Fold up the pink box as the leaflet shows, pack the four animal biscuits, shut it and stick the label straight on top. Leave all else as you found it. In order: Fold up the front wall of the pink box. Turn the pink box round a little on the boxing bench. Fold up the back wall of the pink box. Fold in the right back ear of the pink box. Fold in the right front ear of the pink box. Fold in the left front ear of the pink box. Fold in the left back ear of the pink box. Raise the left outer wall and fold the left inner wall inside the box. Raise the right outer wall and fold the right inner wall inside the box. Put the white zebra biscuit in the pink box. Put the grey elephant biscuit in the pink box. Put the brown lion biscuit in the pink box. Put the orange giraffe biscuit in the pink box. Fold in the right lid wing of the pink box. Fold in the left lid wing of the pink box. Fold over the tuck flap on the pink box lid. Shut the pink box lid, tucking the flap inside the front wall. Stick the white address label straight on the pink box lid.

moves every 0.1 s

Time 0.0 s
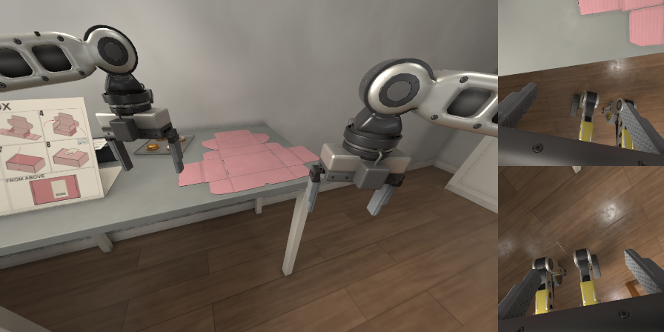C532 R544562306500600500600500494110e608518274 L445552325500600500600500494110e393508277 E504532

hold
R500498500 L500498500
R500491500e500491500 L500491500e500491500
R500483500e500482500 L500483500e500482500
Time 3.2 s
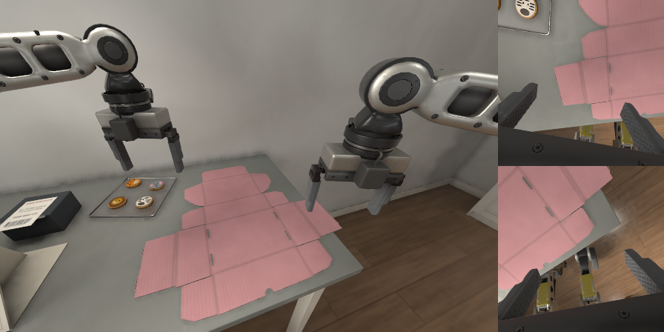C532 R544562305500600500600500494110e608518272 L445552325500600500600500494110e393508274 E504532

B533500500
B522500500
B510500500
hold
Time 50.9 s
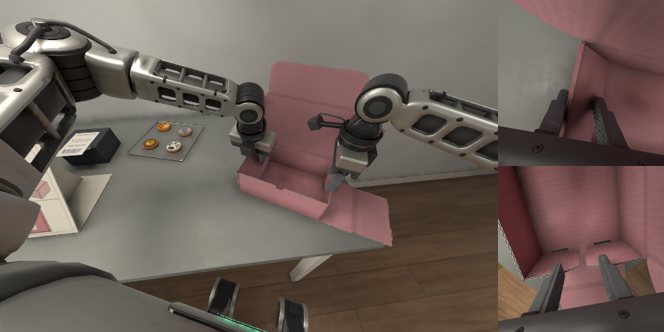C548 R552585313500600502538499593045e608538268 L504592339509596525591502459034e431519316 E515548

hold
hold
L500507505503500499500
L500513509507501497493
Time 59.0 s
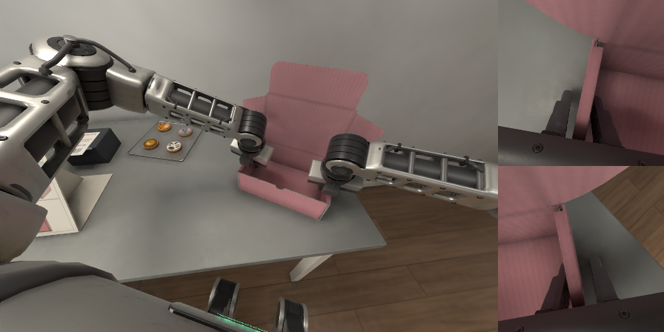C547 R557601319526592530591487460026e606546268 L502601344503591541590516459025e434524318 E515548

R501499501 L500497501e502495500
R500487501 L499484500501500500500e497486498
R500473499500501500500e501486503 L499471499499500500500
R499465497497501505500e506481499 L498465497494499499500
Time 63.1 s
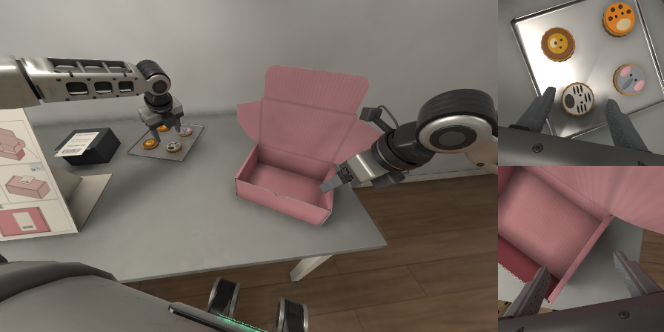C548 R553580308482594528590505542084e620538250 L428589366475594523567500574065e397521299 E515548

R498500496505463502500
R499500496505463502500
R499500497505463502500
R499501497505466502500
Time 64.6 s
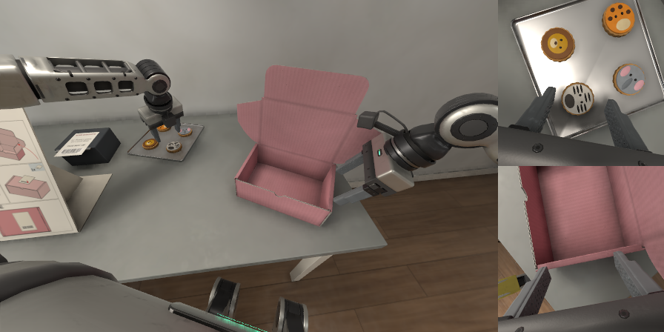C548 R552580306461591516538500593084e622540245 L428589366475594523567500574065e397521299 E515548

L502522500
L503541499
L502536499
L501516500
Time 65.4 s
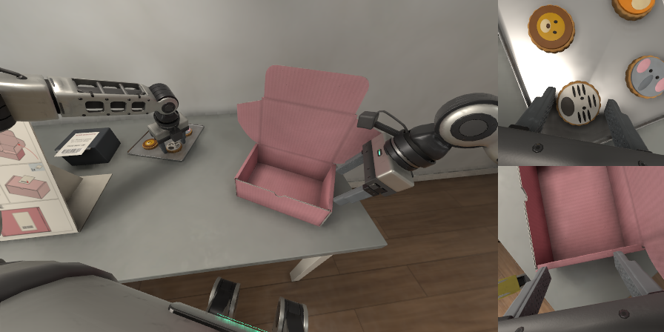C548 R552580306461591516538500593084e622540245 L429603366475594523567500574065e399526301 E515548

hold
L500499500500500500497
hold
L500500500500500500497
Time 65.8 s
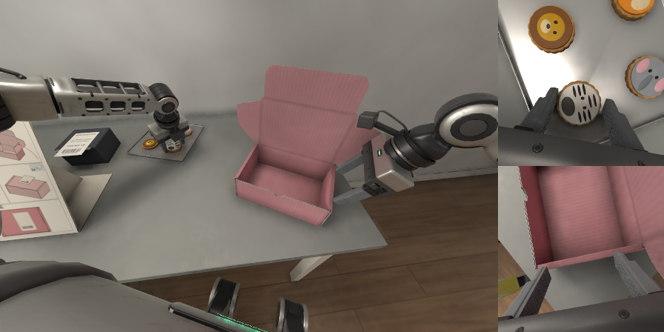C548 R552580306461591516538500593084e622540245 L429602366475594523567500574056e399526301 E515548

hold
L500500500500500500497
hold
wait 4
L500487500
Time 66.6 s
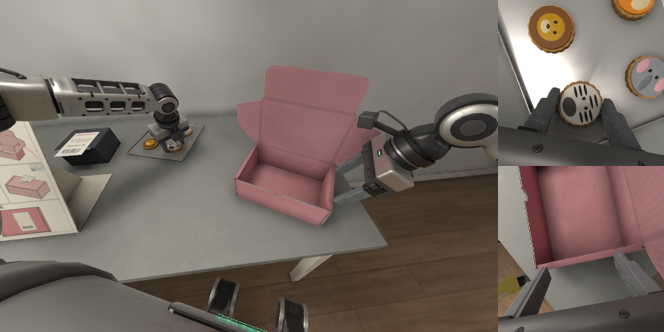C548 R552580306461591516538500593084e622540245 L428602366475594522567500574055e399526301 E515548

L503473499e498487497
Re501497499 L517463493
L532462486500501500500
R500500500 L546472481500506500500
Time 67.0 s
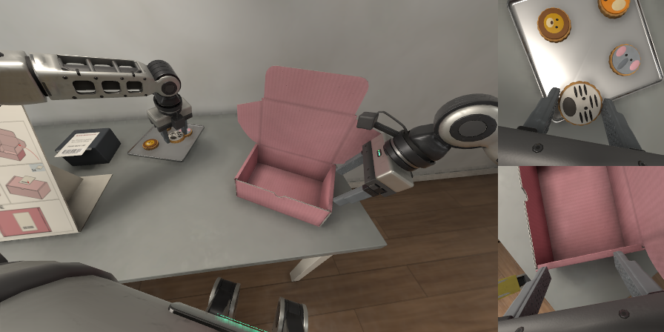C548 R552581306461591516538500593084e622539245 L436589363476594523568499574055e399520301 E515548

L554486477500511501500
L558492476500515501500
L558492475500517500500
L557491474499517499500e525490513
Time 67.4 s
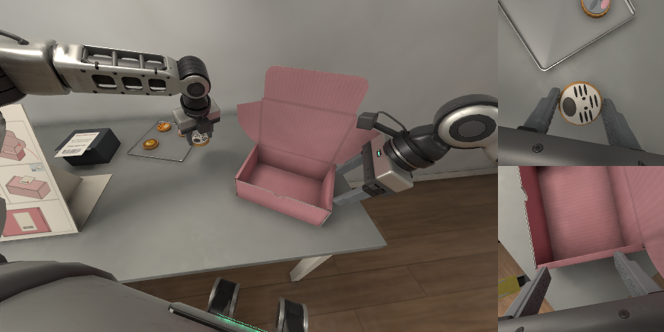C548 R552581306461591516538500593084e622539245 L463583351481594529583500556055e407517306 E515548

L557490473499518500500e529487513
L557489473500518500500e532489513
L557489473500518500500e535492513
L557489474500518499500e538491511
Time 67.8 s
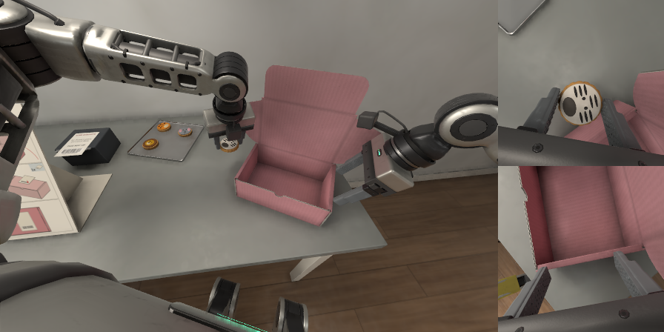C548 R552580306461591516538500593084e622539245 L487578340489594533595500531055e421512312 E515548

L557490474499518499500
L558491477499518500500
L559493480500518500500
L561496483500517500500e549498503
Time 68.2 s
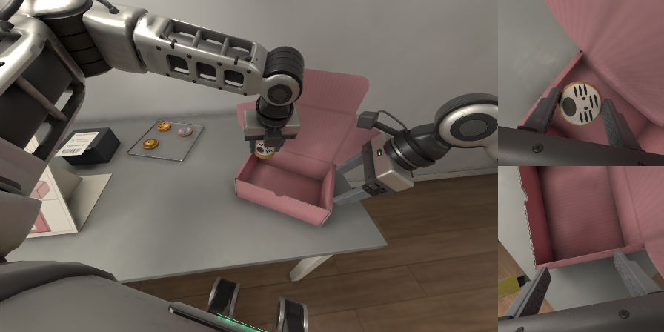C548 R552580306461591516538500593084e622539245 L513574330498594534600501505055e440510316 E515548

L561500485500517499500e550501500
L558510488500518499500e547507498
L550523491500518500500
L531542495500518500500
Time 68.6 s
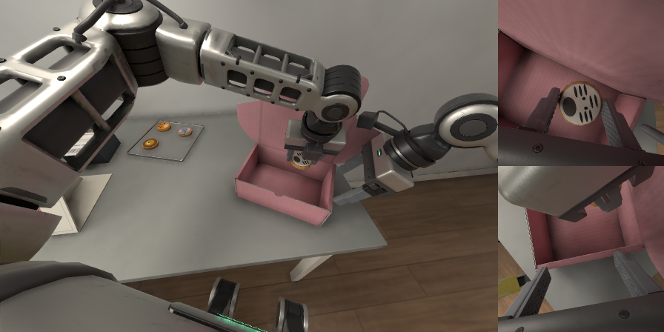C548 R552580306461591516538500593084e622539245 L536581326506594533598501479055e461513315 E515548

L512555498500517499500
L501550501500514499500e499527504
L499537501500509499500e499518502
L500524500
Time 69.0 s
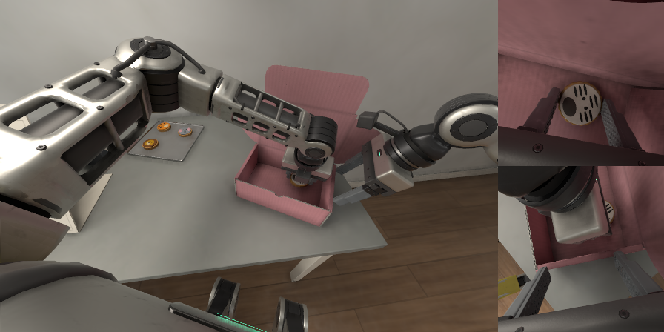C548 R552580306461591516538500593084e622539245 L538599326512594531593500463055e463524316 E515548

L499515500500501500500
L499506501
hold
hold
L500500500500500500511
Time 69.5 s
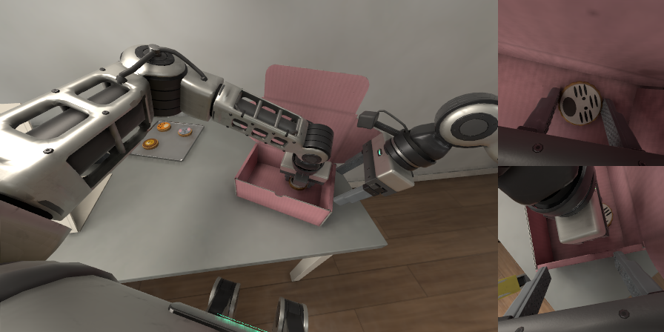C548 R552580306461591516538500593084e622539245 L537602326513594531592500462055e463526317 E515548

hold
hold
hold
L500486500
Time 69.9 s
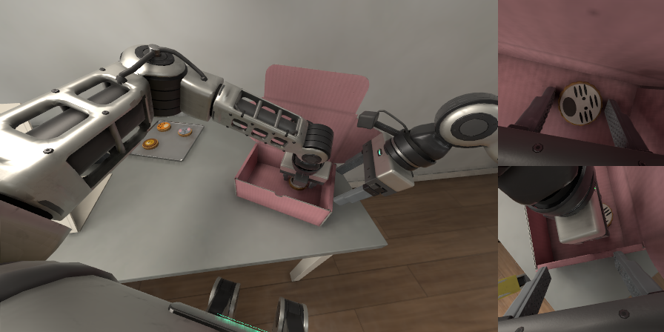C548 R552580306461591516538500593084e622539245 L537602326513594531592500462066e463526316 E515548

L500459500
L494442503500499500500e487467499
L485441506500498500500e480464498
L471456513500497500500e466476500
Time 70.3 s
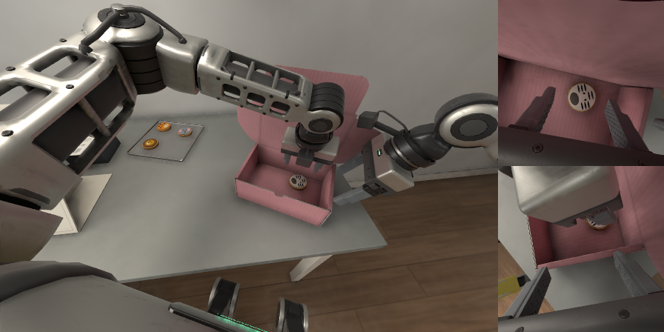C548 R552580306461591516538500593084e622539245 L534582327513594532593500463066e457514316 E515548

L454479521500497500500e453490501
L443496526500497500500e445499500
L440504527500497501500e442502496
L441506527500497501500e445504492
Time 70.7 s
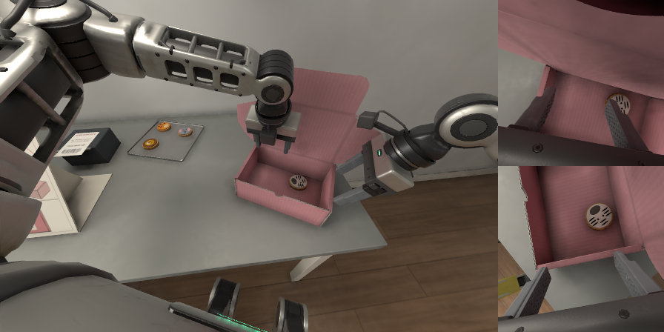C548 R552580306461591516538500593084e622539245 L512577337511594532594500467066e435512315 E515548

L441506528500497500500
L441505529500497500500
L442506529500497501500
L443505531500496501500e461507482
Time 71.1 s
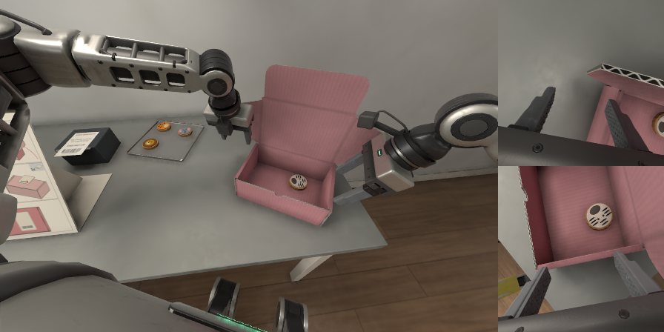C548 R552580306461591516538500593084e622539245 L487579349510594533596500471066e413516309 E515548

L443504533500496500500e467506482
L445504535500497500500e472506483
L447505537500497500500e480507487
L449505539500497500500
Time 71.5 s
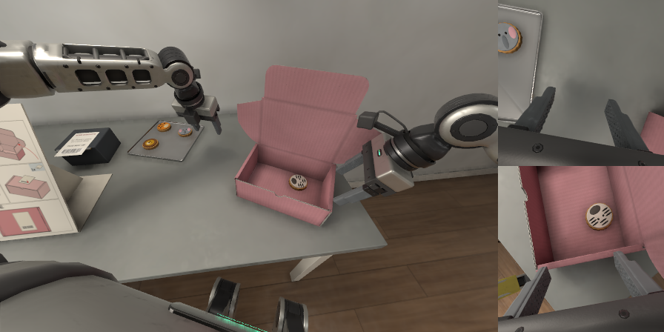C548 R552580306461591516538500593084e622539245 L463581364509594533597499476066e401519302 E515548

L450505542500497501500
L451506543
L453510543
L459513537
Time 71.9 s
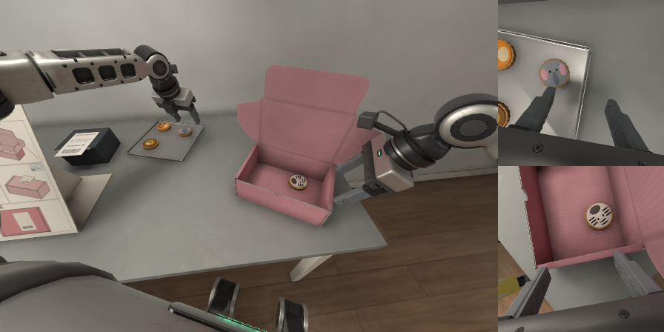C548 R552580306461591516538500593084e622539245 L441584382507594533598500479066e401523302 E515548

L470516527e509508507
L482513516e507504505
hold
L500501501
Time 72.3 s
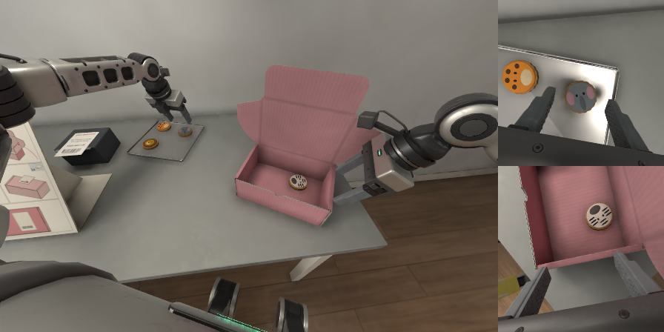C548 R552580306461591516538500593084e622539245 L432589389507594533598500479066e403525304 E515548

hold
hold
L501522500
L501540501
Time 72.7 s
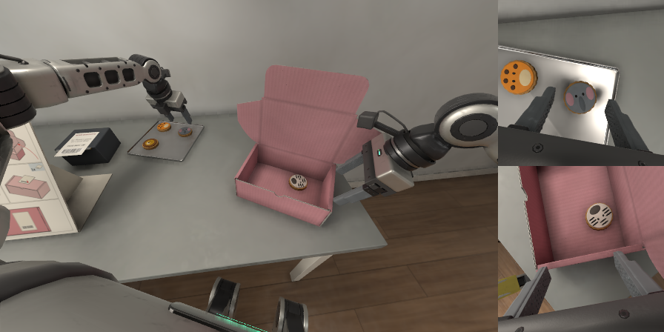C548 R552580306461591516538500593084e622539245 L433592389507594533598500478066e404527305 E515548

L501536501
L501516500
L500504500
hold
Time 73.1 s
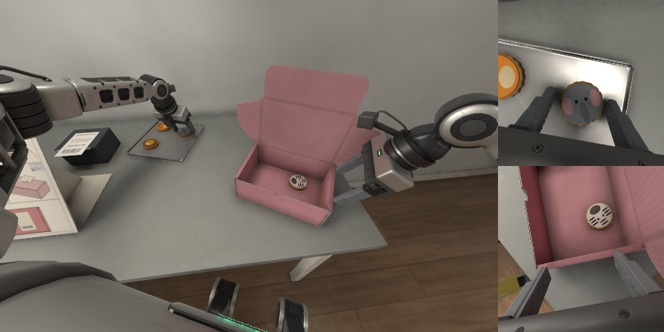C548 R552580306461591516538500593084e622539245 L433602390507594533598500479066e405531306 E515548

L500500500
L500500499500500500497
L500500500
L500500500500500500497
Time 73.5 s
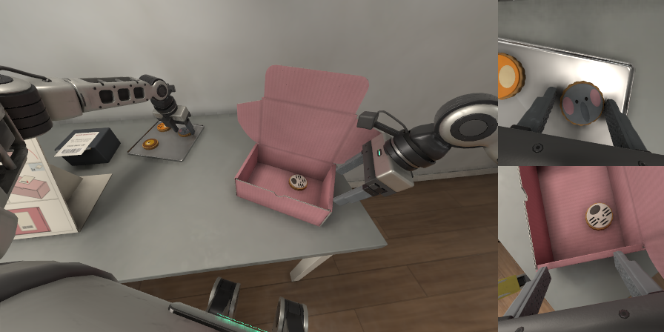C548 R552580306461591516538500593084e622539245 L433602389507594533598500479063e405531306 E515548

hold
L500500500500500500497
hold
L500500500500500500497
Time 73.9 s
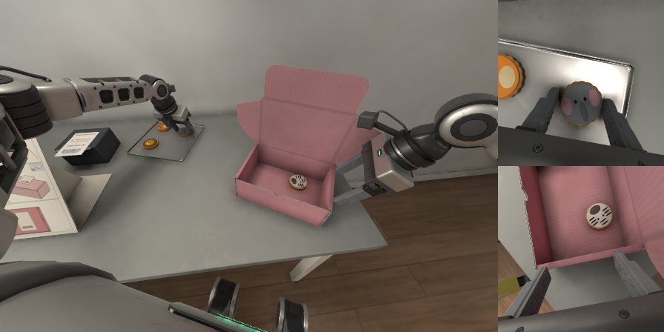C548 R552580306461591516538500593084e622539245 L433602389507594533598500479057e405531306 E515548

hold
L500500500500500500497
hold
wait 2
L500487500
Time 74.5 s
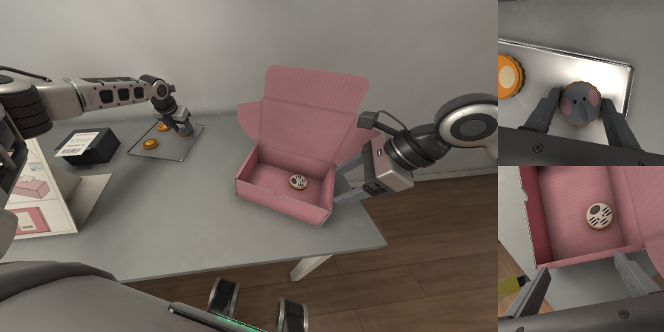C548 R552580306461591516538500593084e622539245 L433602389507594533598500479055e405531306 E515548

L502473498500501500500
L513463489500503500500e491481493
L525463478500505500500e488479490
L536473468500505500500
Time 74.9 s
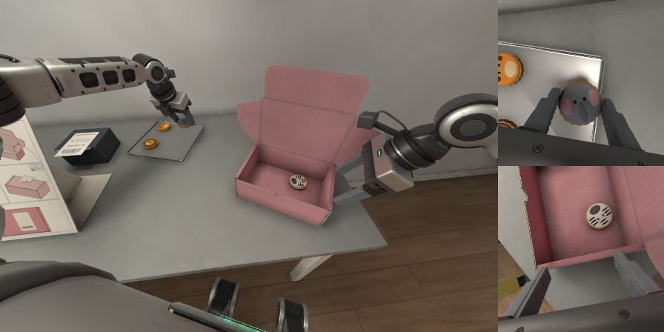C548 R552580306461591516538500593084e622539245 L440587383509594533596500474054e402524303 E515548

L543487462500505500500
L546494460499505500500
L546494460499505500500
L547493460500505499500e505492503
